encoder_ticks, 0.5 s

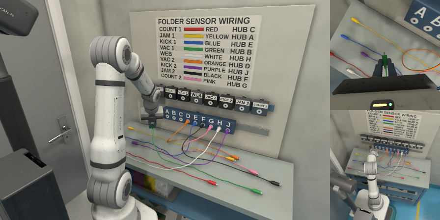R joints -19 12 122 17 28 -35, 506 189 131, 26 23 -94, 66 -75 0, 13. Torso joints 464. Base. Camera -228 -434 671, 73 53 -43, 58 -82 -3
1827,2182,3437,2236,2368,1649,13,464,0,0,2048

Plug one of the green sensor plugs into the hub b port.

1852,2211,3367,2070,2383,2006,0,464,0,0,2048
